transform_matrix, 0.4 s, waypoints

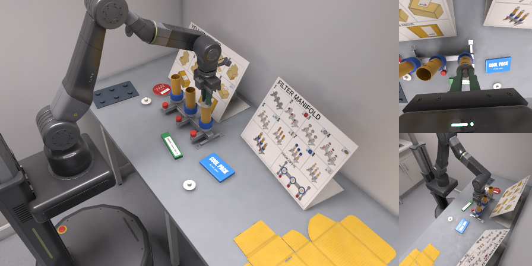R 594 -110 205, 0 0 -100, 1 -100 0, 15. Base. Camera -38 -951 1087, 41 57 -71, 82 -58 0
matrix: 1.000 0.009 -0.001 0.594 0.009 -1.000 0.001 -0.110 -0.001 -0.001 -1.000 0.205; gripper: 0.015
base: 0.000 0.000 0.000

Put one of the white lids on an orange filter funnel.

matrix: 1.000 0.009 -0.001 0.594 0.009 -1.000 0.001 -0.110 -0.001 -0.001 -1.000 0.206; gripper: 0.033
